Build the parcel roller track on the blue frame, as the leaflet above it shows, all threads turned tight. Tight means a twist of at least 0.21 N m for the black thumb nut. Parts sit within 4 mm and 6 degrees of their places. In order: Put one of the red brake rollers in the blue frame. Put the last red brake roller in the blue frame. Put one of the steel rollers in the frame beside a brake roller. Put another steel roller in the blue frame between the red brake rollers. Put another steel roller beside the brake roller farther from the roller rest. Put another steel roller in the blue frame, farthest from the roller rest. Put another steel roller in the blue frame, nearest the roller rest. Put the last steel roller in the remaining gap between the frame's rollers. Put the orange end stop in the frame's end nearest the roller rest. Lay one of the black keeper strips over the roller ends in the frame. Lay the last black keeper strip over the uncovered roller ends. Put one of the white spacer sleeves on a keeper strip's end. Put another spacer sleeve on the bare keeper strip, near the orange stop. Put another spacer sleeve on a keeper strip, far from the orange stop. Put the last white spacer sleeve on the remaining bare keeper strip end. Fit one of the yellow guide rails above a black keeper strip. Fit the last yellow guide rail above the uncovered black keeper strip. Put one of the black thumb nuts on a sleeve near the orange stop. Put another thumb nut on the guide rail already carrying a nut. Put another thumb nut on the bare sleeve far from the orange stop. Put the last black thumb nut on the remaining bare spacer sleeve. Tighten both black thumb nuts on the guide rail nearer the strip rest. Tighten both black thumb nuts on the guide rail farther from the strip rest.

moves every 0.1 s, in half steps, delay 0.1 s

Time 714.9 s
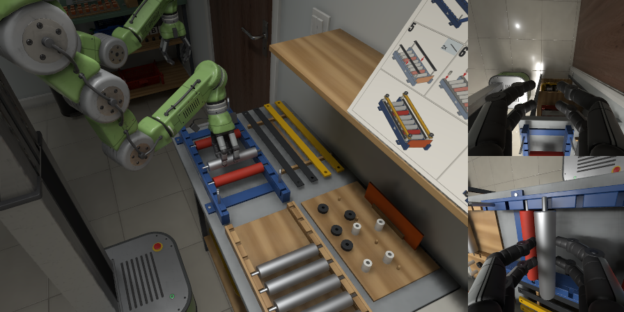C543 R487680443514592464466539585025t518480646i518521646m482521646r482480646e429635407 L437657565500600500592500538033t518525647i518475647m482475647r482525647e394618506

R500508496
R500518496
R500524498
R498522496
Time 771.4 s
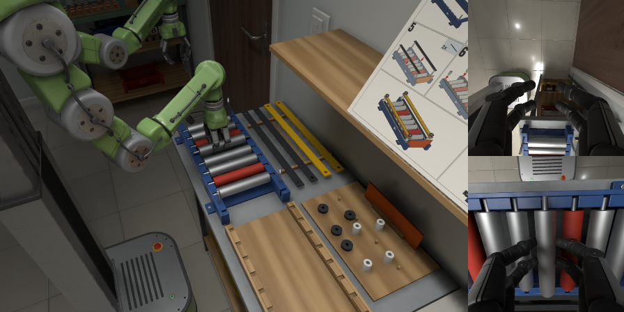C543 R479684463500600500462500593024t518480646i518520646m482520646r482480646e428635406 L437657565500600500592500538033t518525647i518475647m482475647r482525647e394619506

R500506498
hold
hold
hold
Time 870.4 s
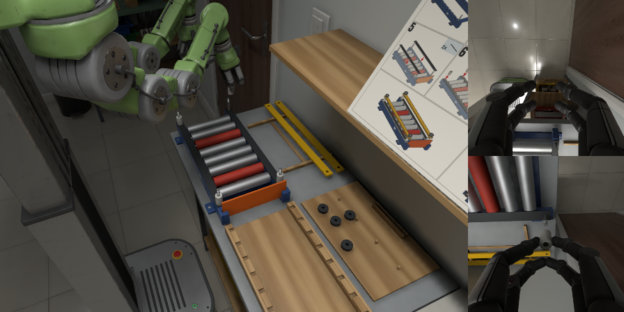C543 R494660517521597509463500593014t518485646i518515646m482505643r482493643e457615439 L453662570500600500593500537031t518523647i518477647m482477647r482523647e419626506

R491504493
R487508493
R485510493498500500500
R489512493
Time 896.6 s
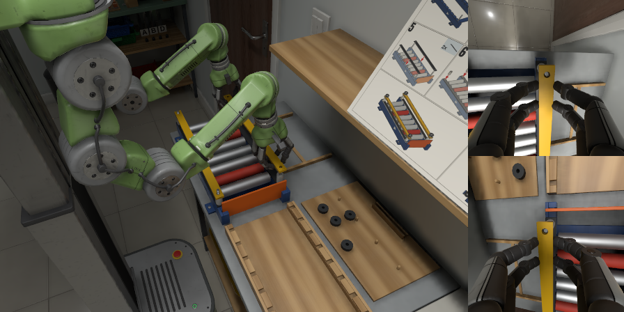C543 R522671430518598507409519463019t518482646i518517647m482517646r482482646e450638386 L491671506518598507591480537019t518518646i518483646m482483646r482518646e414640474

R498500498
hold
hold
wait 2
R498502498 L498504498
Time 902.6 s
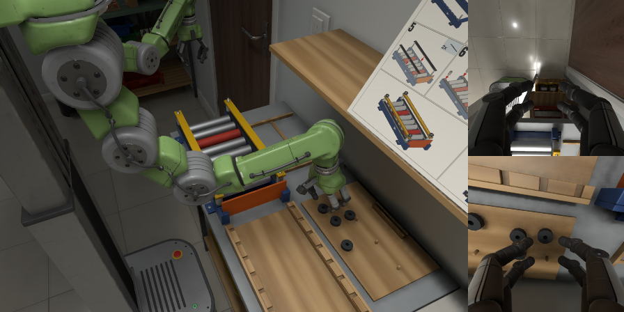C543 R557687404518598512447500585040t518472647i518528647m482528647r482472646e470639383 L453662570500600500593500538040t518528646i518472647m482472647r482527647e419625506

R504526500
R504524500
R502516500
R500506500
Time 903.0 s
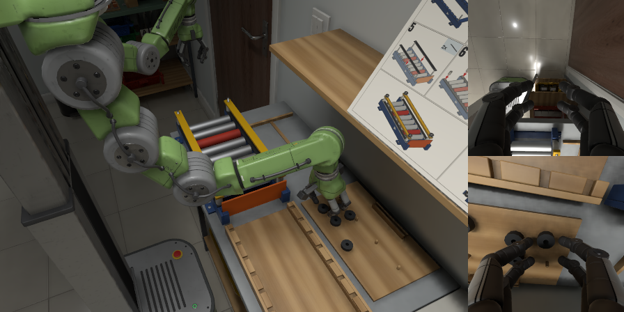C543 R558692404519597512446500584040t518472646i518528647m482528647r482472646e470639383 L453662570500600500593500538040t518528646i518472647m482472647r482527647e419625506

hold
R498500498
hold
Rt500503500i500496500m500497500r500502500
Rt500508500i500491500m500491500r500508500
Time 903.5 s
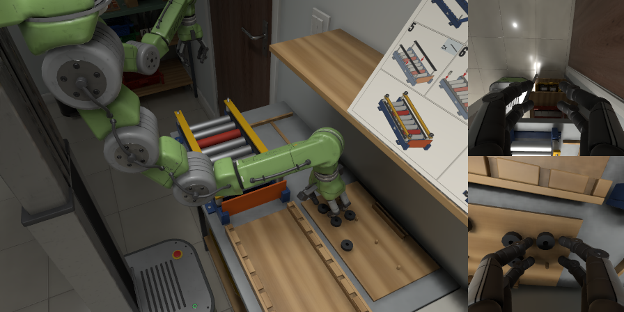C543 R558692405519597513446500584038t518473646i518527647m482527647r482473646e470639383 L453662570500600500593500538040t518528646i518472647m482472647r482527647e419625506

Rt500509500r500509500
R500498498t500504499i500493498m500493498r500507499
Rt500508497i500486495m500488495r500512496
Rt500511496i500481493m500485494r500515494
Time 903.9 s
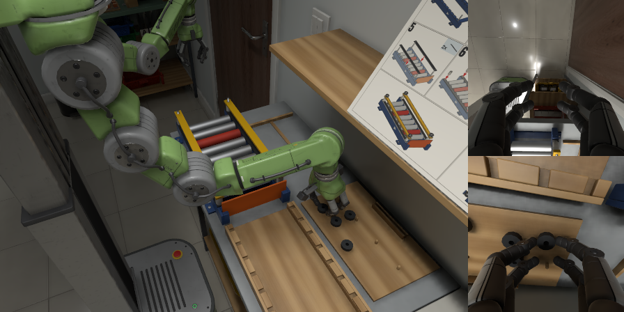C543 R558692404519597513446500584026t518479646i518521646m482517645r482483645e470639383 L453662570500600500593500538040t518528646i518472647m482472647r482527647e419625506

Rt500507498i500490497m500494498r500506498
Rt500505498i500493498m500502501r500498501
hold
hold
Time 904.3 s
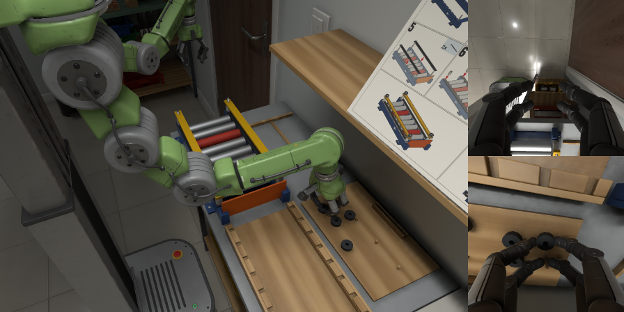C543 R558692404519597513446500584025t518479646i518520646m482512643r482488644e470639383 L453662570500600500593500538040t518528646i518472647m482472647r482527647e419625506

R498498498
R496490498
R492480499498500500500
R474464500496502502500
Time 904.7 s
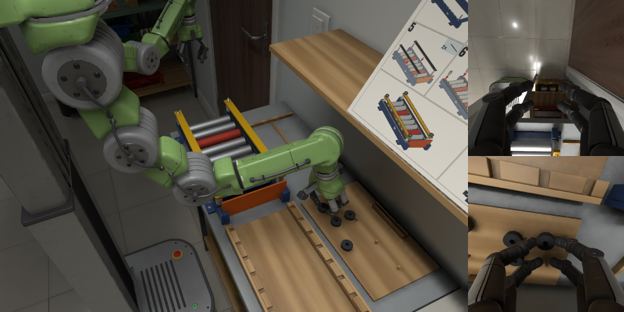C543 R557691404519597512446500584025t518479646i518520646m482513644r482487644e470639383 L453662570500600500593500538040t518528646i518472647m482472647r482527647e419625506

R452452502492502505500
R432446506489500507500t500506498i500492497m500499500
R419446510487500509500t500508498i500490497m500497499r500503499
R415448510489500509500t500509497i500487496m500495498r500505498
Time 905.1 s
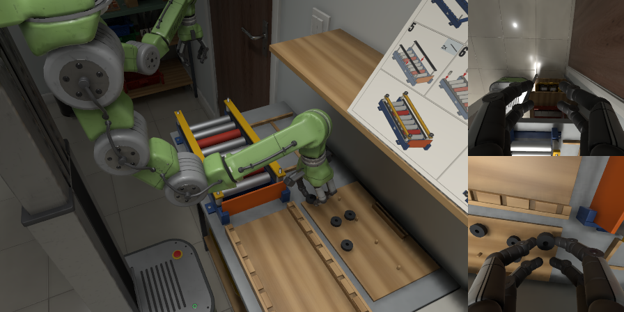C543 R544679406515599504447504585025t518479646i518520646m482512643r482487644e462640384 L453662570500600500593500538040t518528646i518472647m482472647r482527647e419625506

R413450512491500509500t500510497i500485495m500494498r500506498
R409456513493500507500t500511496i500483494m500494498r500506498
R407462511t500513495i500482493m500494497r500506497
R404468505502500502500m500496498r500504498
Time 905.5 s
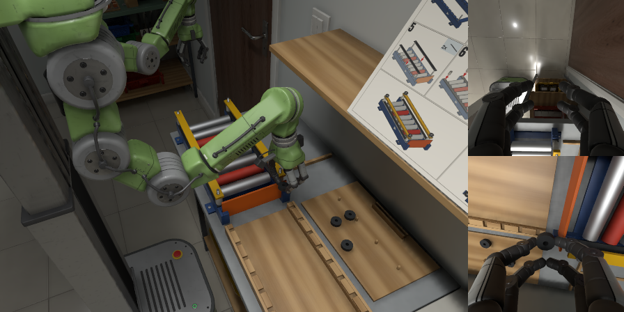C543 R524669408512599499447507584024t518480646i518520646m482506641r482493642e451639383 L453662570500600500593500538040t518528646i518472647m482472647r482527647e419625506

R401474499506500499500t500515495i500479493m500494498r500506498
R401478495508500497500
R401480493510500497500
R401482491512498495500
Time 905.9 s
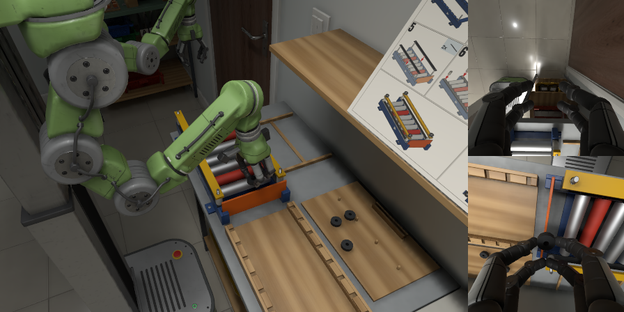C543 R506664408515599504447505585023t518481646i518520647m482506642r482493642e437639377 L453662570500600500593500538040t518528646i518472647m482472647r482527647e419625506

R405484491512498495500
R425490491508500497500
R449496495506500497500
R476506498t500511496i500481493m500497499r500503499
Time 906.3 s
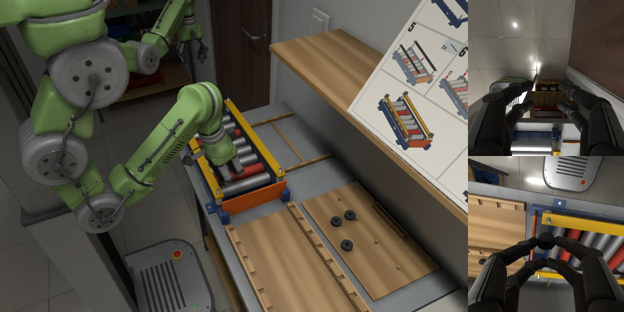C543 R487661407520597512447501585023t518481646i518520647m482506642r482493642e418639366 L453661570500600500593500538040t518528646i518472647m482472647r482527647e419625506

R494512501t500507498i500487496m500503502r500497501
R502510502t500506499i500489497m500505502r500495502
R502506500
R500502498t500507498i500490497
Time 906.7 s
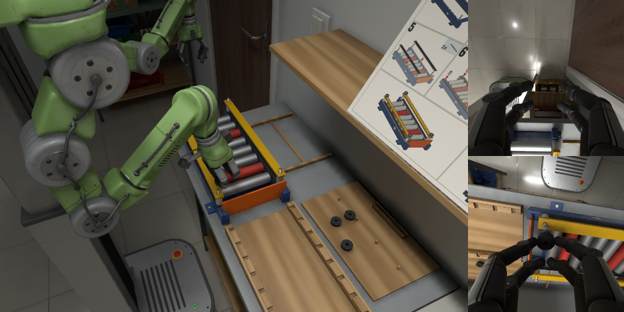C543 R487663408519597512447500585024t518480647i518520647m482510643r482490644e418640365 L453662570500600500593500538040t518528646i518472647m482472647r482527647e419625506

Rr500499500
R498500498
hold
R500500498
hold
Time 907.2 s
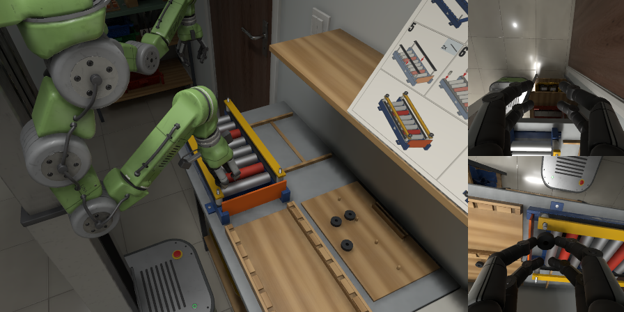C543 R487663408519597512447500585024t518480647i518520647m482511644r482489644e418640365 L453662570500600500593500538040t518528646i518472647m482472647r482527647e419625506

hold
hold
R495502494
R493506493
R489510491502500500500
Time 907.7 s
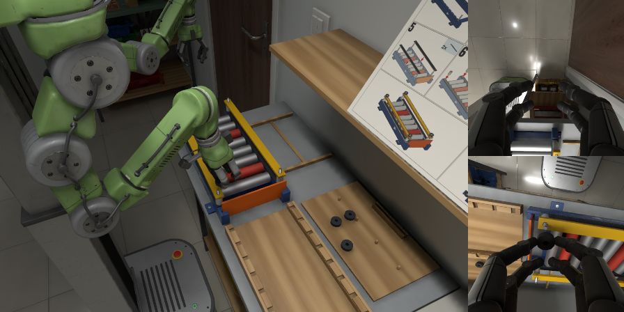C543 R486664407519597512447500584024t518480647i518520647m482511644r482489644e417640365 L453662570500600500593500538040t518528646i518472647m482472647r482527647e419625506

R489512491e477494488
R491512493e479492490
R495514494e485494491
R498512496e489496495
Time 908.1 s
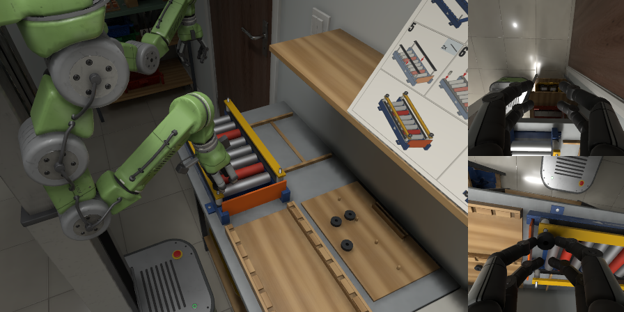C543 R485667406519597513446500584024t518480647i518520647m482511644r482489644e413639363 L453662570500600500593500538040t518528646i518472647m482472647r482527647e419625506

R498510496e491498495
Re496498496
hold
hold
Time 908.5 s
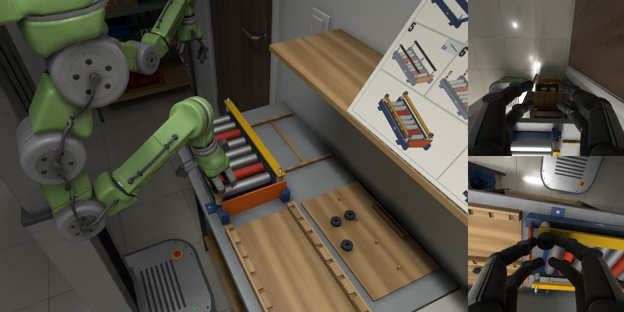C543 R485668406519597513447500585024t518480647i518520647m482511644r482489644e412638362 L453662570500600500593500538040t518528646i518472647m482472647r482527647e419625506

hold
R500502498
R500504498
R498506498
R498506498
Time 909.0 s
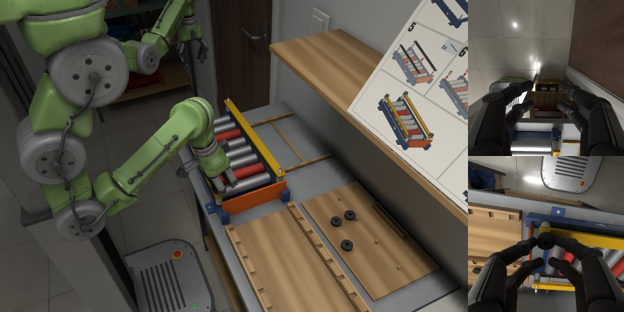C543 R485669406519597513446500584024t518480647i518520647m482511644r482489644e412639362 L453662570500600500593500538040t518528646i518472647m482472647r482527647e419625506

R498504498
hold
Rt500508497i500489497m500499500r500501500
Ri500490497
Rt500506498i500492498m500499500r500500501
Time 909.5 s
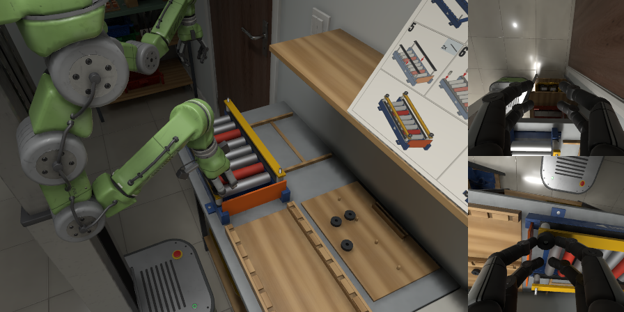C543 R485670406519597513446500584026t518479647i518521647m482510644r482489644e411639362 L453662570500600500593500538040t518528646i518472647m482472647r482527647e419625506

Rt500502499i500497499m500501500r500499500
Rt500499500i500501500
Rt500499500i500501500m500502500r500498500
Rt500498500i500502500m500503500r500497500
Rt500498500i500502500m500503500r500497500
Rt500495500i500505500m500509501r500492501
Rt500495500i500506499m500512502r500489502
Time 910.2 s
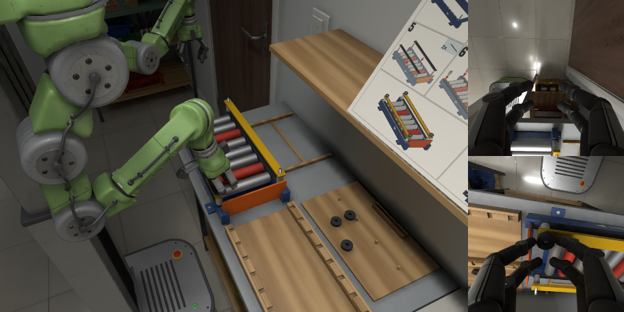C543 R484670406519597513447500584031t518477647i518523647m482513644r482486644e411639362 L453662570500600500593500538040t518528646i518472647m482472647r482527647e419625506

Ri500504499m500512502r500489502
hold
Rm500505501r500495501
hold
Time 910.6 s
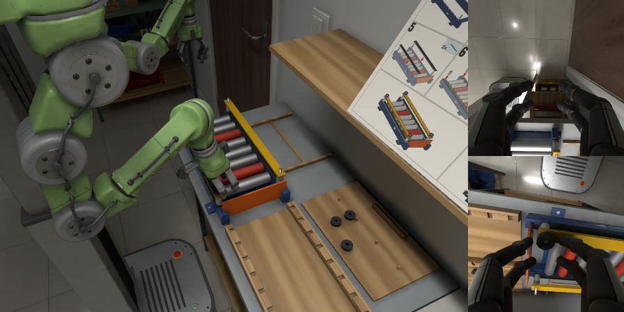C543 R484670406519597513447500584040t518472647i518528647m482527646r482473646e411639362 L453662570500600500593500538040t518528646i518472647m482472647r482527647e419625506

R500498498
R500488498
R506480497
R526478500496496502500
R551482503490492505500
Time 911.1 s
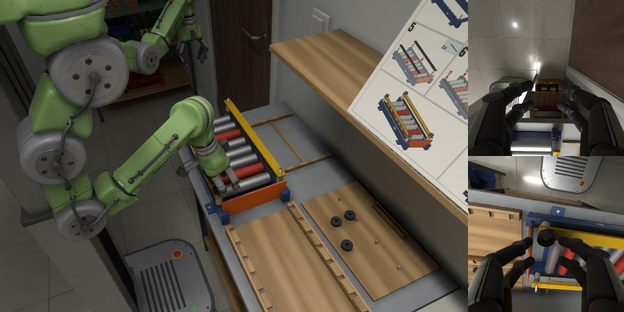C543 R486667406519597512446500584040t518472647i518528647m482528646r482472647e415639365 L453661570500600500593500538040t518528646i518472647m482472647r482527647e419625506

R575494507487490507500
R593504507487488507500
R597508505487488507500
R596510499487488507500
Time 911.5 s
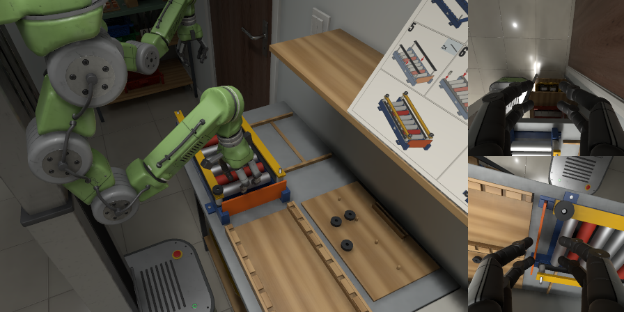C543 R503667408513599504439504579040t518472647i518528647m482528646r482472647e435638376 L453662570500600500593500538040t518528646i518472647m482472647r482527647e419625506

R594512493490486505500
R591516487494484505500
R588520478498484502500
R585524468504482498500
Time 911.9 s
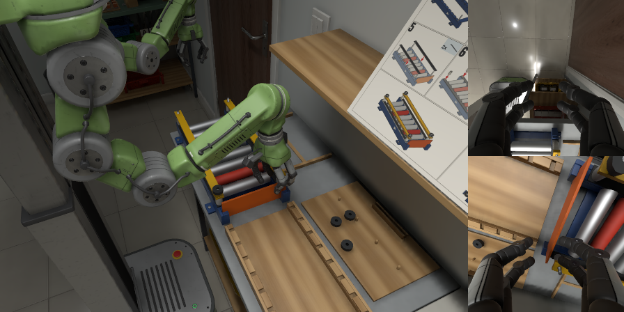C543 R524670406507600499431506572040t518472647i518528647m482528646r482472647e454636383 L453662570500600500593500538040t518528646i518472647m482472647r482527647e419625506

R581530460508482495500
R578534455511480493500
R578536451513480493500
R576536451515480493500
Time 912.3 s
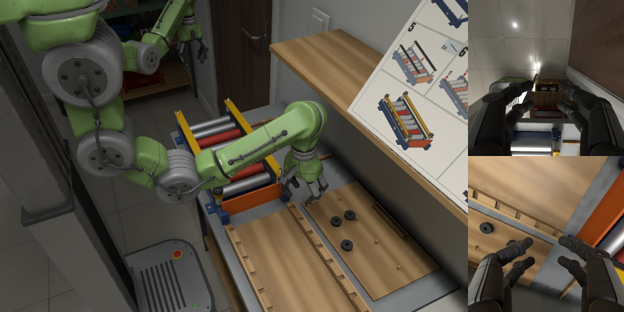C543 R542677398508599506421503561040t518472647i518528647m482528646r482472647e465636381 L453662570500600500593500538040t518528646i518472647m482472647r482527647e419625506

R574534451515480493500
R568532455513482493500
R553526465510486495500
R536518477508492495500
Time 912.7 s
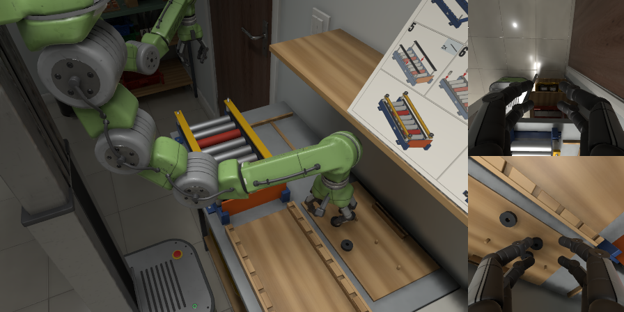C543 R557684388509598517413499550040t518472647i518528647m482528646r482472647e476634377 L453662570500600500593500538040t518528646i518472647m482472647r482527647e419625506

R517508488504496496500
hold
hold
R498500500
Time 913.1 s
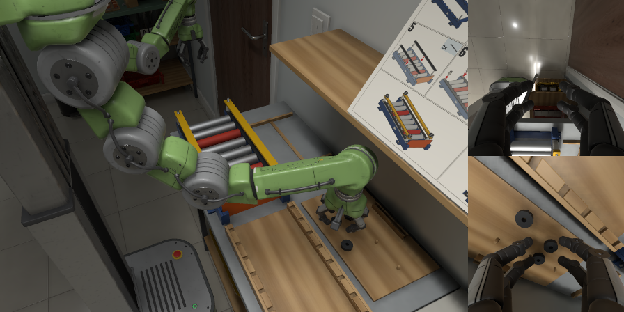C543 R561686386510597520412500547040t518472647i518528647m482528646r482472647e478633376 L453661570500600500593500538040t518528646i518472647m482472647r482527647e419625506

hold
hold
hold
hold
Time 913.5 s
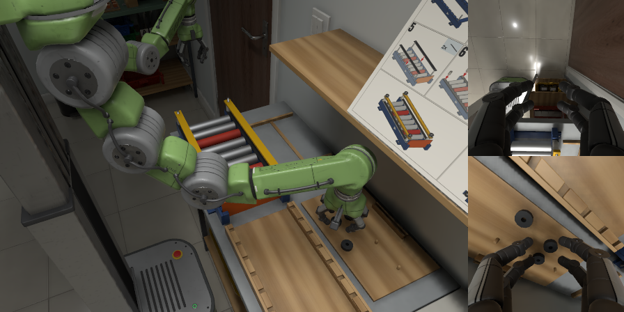C543 R561686386510597520412500547040t518472647i518528647m482528646r482472647e478633376 L453662570500600500593500538040t518528646i518472647m482472647r482527647e419625506

R498498500502506498500
R498498500504514496500
R496498502505522493500
R496498504505528493500
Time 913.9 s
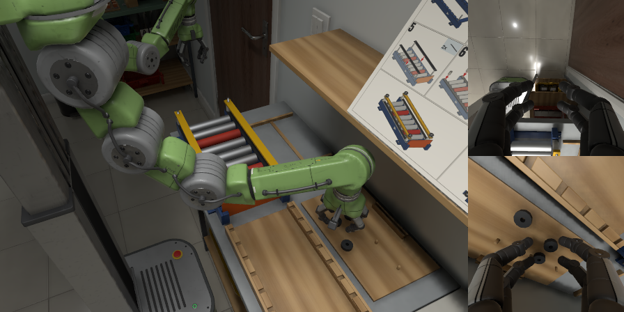C543 R561686387514597521415501553040t518472647i518528647m482528646r482472647e475635376 L453662570500600500593500538040t518528646i518472647m482472647r482527647e419625506

R496500504507532493500
R496498504507534491500
R497498506505534491500
R497498506505532491500
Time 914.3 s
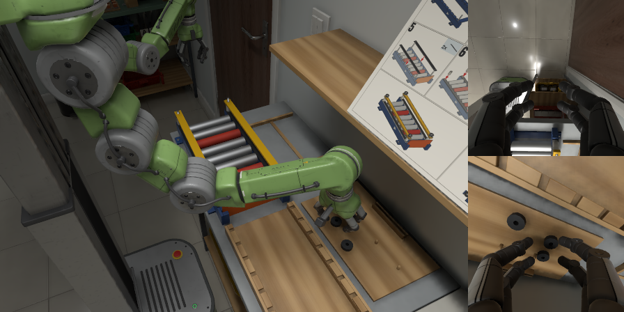C543 R561686388524595520431502572040t518472647i518528647m482528646r482472647e469638376 L453661570500600500593500538040t518528646i518472647m482472647r482527647e419625506

R498498504507532491500
R498500504507534491500
R497500506505534491500
R497498506505532491500
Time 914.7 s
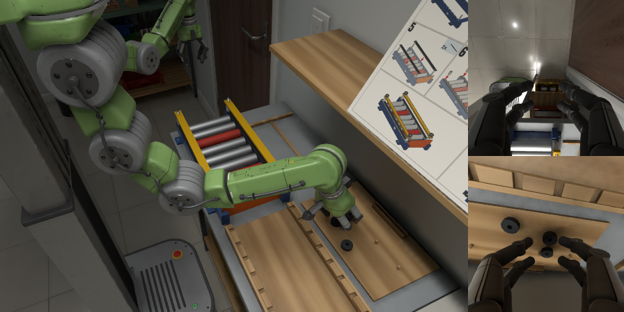C543 R561685389535592517452502587040t518472647i518528647m482528646r482472647e462641377 L453662570500600500593500538040t518528646i518472647m482472647r482527647e419625506

R496500504507532491500
R498500504507532491500
R496500504505524493500
R498498502503516494500
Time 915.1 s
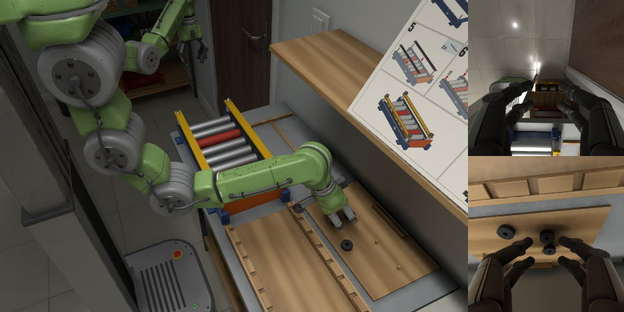C543 R561685391544589512474500596040t518472647i518528647m482528646r482472647e457642378 L453662570500600500593500538040t518528646i518472647m482472647r482527647e419625506

hold
R500498500500502500500
hold
hold
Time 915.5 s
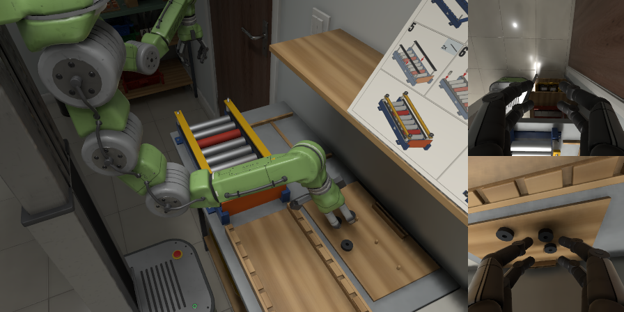C543 R561685391546588510479500598040t518472647i518528647m482528646r482472647e456643378 L453662570500600500593500538040t518528646i518472647m482472647r482527647e419625506

hold
R500502498
R504508498
R508518499
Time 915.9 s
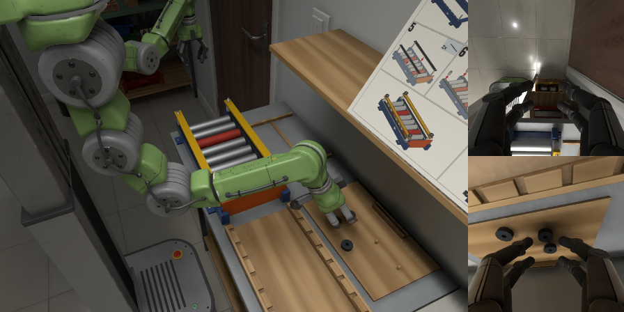C543 R562686391546588510479500598040t518472647i518528647m482528646r482472647e457643378 L453662570500600500593500538040t518528646i518472647m482472647r482527647e419625506

R510524501500502500500
R510522503
R508514501
R502508500
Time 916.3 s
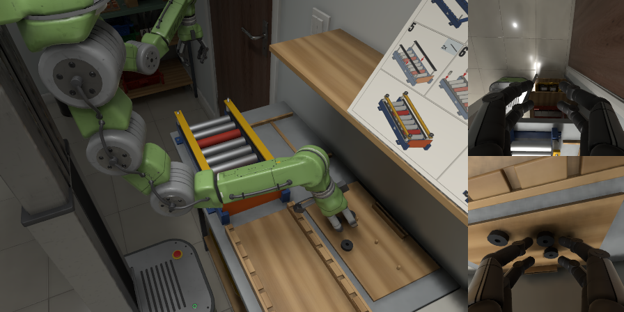C543 R564691392546588510479500598040t518472647i518528647m482528646r482472647e459642379 L453662570500600500593500538040t518528646i518472647m482472647r482527647e419625506

hold
hold
Rt500503500i500497500m500498500r500503500
Rt500509500i500492500m500492500r500508500
Rt500511500i500488500m500489500r500511500
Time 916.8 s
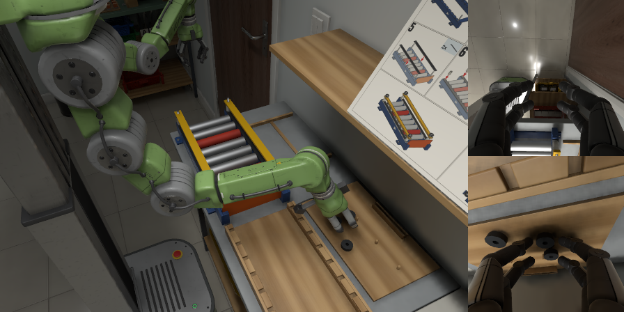C543 R564691392546588510479500598037t518474647i518526646m482527646r482474647e459643379 L453662570500600500593500538040t518528646i518472647m482472647r482527647e419625506

Rt500504499i500495499m500495499r500506499
Rt500508497i500488496m500489496r500512496
Rt500512495i500483493m500485494r500515494
Rt500507498i500490497m500493498r500507498
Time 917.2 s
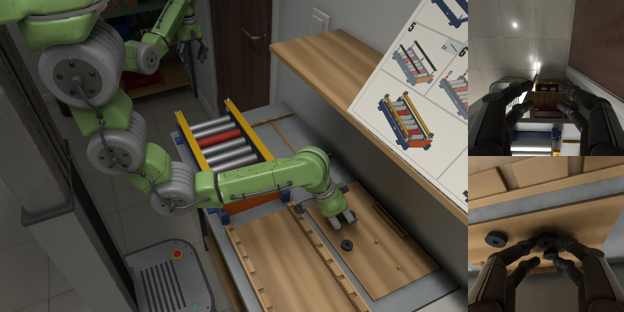C543 R564691392546588510479500598023t518481646i518520646m482515644r482486644e459643379 L453662570500600500593500538040t518528646i518472647m482472647r482527647e419625506

Rt500505498i500493498m500501501r500499501
hold
hold
R498496498
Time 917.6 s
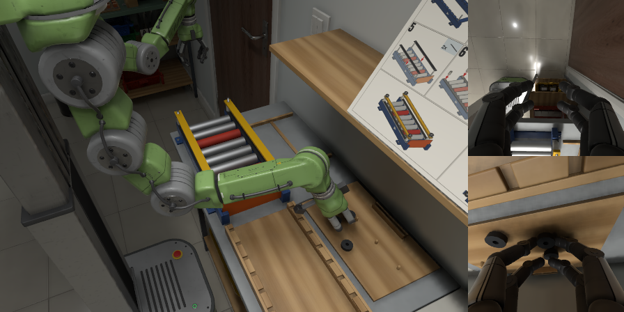C543 R564691392546588510479500598024t518480646i518520646m482512644r482489644e459643379 L453662570500600500593500538040t518528646i518472647m482472647r482527647e419625506

R498488500
R495480507500498500500
R482472528500490500500
R469468553500484500500
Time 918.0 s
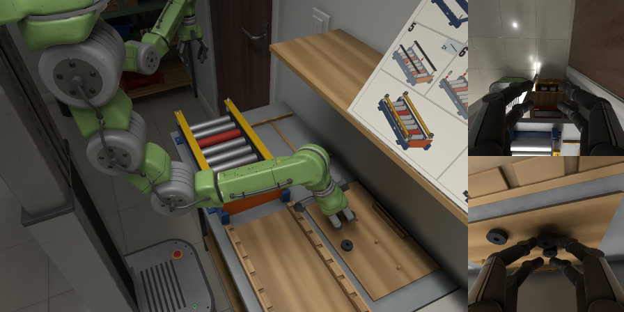C543 R563688393546588510478500598024t518480646i518520646m482513644r482488644e458642379 L453662570500600500593500538040t518528646i518472647m482472647r482527647e419625506

R459468574500478502500
R452470585500476502500t500506498i500492497m500499499r500501499
R448472589500474502500t500508498i500490497m500497499r500503499
R448474589502474502500t500509497i500487496m500496498r500504498
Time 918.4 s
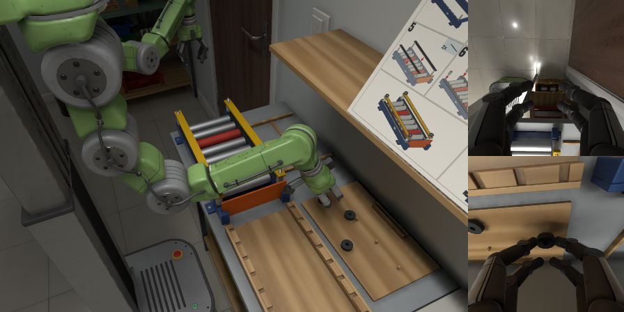C543 R554682410543589517463500593024t518481646i518520646m482512643r482489644e453643381 L453662570500600500593500538040t518528646i518472647m482472647r482527647e419625506

R446472589502474502500t500510496i500485495m500494498r500505497
R446472589502472500500t500511496i500483494m500494498r500506497
R444472588502472500500t500513495i500482493m500494497r500506497
R442472586502474500500m500495498r500505498
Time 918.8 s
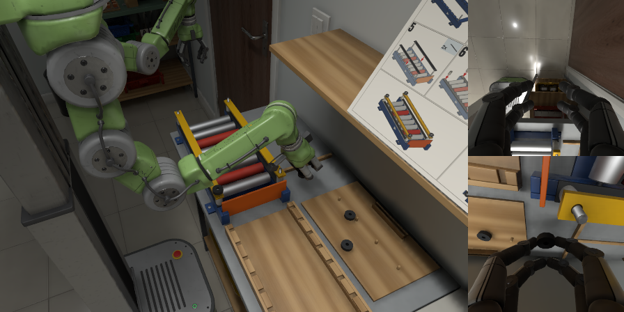C543 R542676430538589525445500583023t518481646i518520646m482507642r482494641e451642384 L453662570500600500593500538040t518528646i518472647m482472647r482527647e419625506

R440474584502474500500m500496498
R437478582502474500500
R433478581502476500500
R431480577502476500500
